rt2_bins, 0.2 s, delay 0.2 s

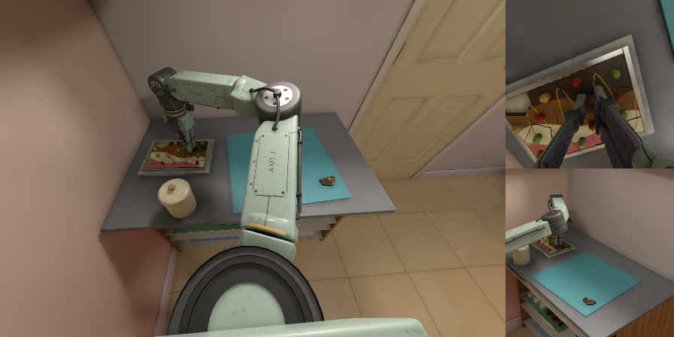R 776 211 45, 0 0 -100, -41 -91 -1, 11. Base. Camera 232 -5 540, 63 -4 -77, -7 -100 0

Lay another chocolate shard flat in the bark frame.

0 128 128 128 128 128 128 200 128 128 128
